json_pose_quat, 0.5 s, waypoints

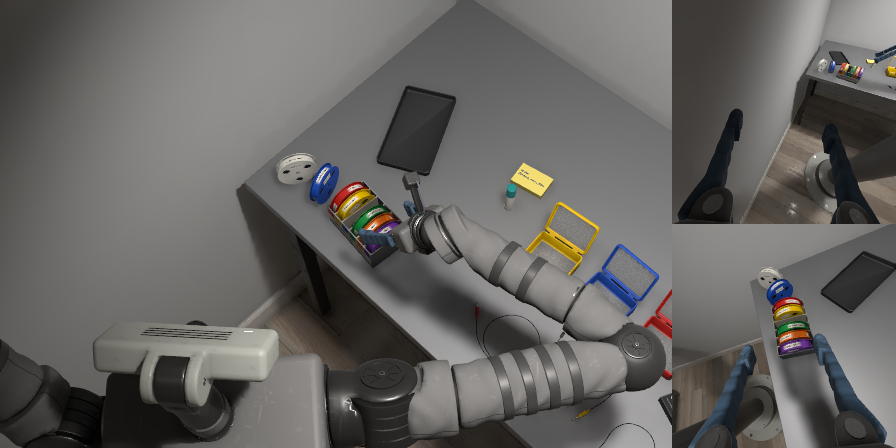R 451 -272 188, 53 41 -75, 52 -85 -10, 92. L 165 507 361, 76 -39 -52, -51 -86 -10, 124. Camera -296 -277 1594, 47 7 -88, -6 -99 -11
{"right": {"position": [0.451, -0.272, 0.188], "rotation": [0.141, -0.904, -0.235, -0.328], "gripper": 0.092}, "left": {"position": [0.165, 0.507, 0.361], "rotation": [0.086, 0.834, -0.254, 0.482], "gripper": 0.124}}

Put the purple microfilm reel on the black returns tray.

{"right": {"position": [0.478, -0.262, 0.140], "rotation": [0.122, -0.870, -0.258, -0.402]}}
